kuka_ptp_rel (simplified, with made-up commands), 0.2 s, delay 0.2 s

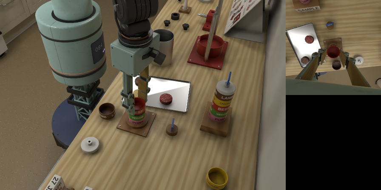R joints 41 31 126 0 23 -25, 481 -387 104, 0 0 -100, -27 -96 0, 56. Torso joints 154. Camera 702 -941 734, -24 66 -71, 94 34 1

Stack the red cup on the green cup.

GRIP(67.7)
